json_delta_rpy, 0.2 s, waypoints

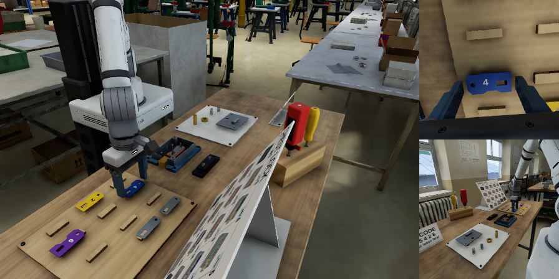R 417 -350 27, 0 0 -100, -1 -100 0, 72. Base. Camera 843 -729 490, -40 75 -52, 87 48 2

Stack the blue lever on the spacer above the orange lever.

{"arm": {"position": {"x": 0.0, "y": 0.0, "z": -8.0}, "rotation": {"roll": -0.1, "pitch": -0.4, "yaw": 0.0}}, "base": {"forward": -0.1, "left": 0.0, "turn_left": 0.0}}
